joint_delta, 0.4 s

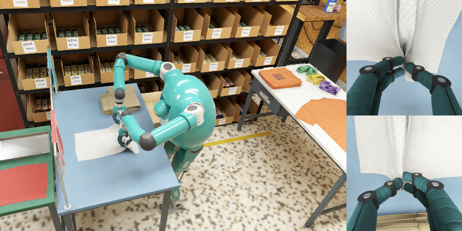R joints 94 58 -88 118 85 -74 81, 398 -136 886, 3 0 -100, 100 -1 3, 0, tips 0 -11 146, 12 3 147, -12 5 147. L joints 89 43 -82 110 80 -79 85, 401 60 862, 4 0 -100, -100 3 -4, 1, tips 0 10 145, 12 -8 146, -12 -7 147. Torso joints 472. Base. Camera 682 1374 2279, -31 -69 -65, -94 33 10

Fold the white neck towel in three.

R556531526516544474493501t500526485i500479488m500480489 L547522536522535461510499t500475486i500518491m500521489 B500500500
